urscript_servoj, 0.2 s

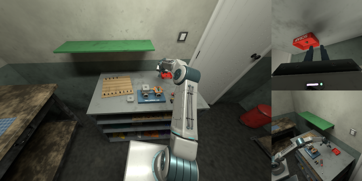R joints 9 56 22 62 -46 35 44, 850 -8 103, 58 -13 -80, 24 97 1, 22. Torso joints 509. Camera 4 161 671, 69 9 -72, 13 -99 0
servoj([0.1535, 0.9701, 0.3810, 1.0837, -0.8047, 0.6074, 0.7657])
rq_move(204)
set_torso([0.509])

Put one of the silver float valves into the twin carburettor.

servoj([0.0264, 0.8782, 0.2773, 1.2349, -0.8252, 0.6128, 1.0082])
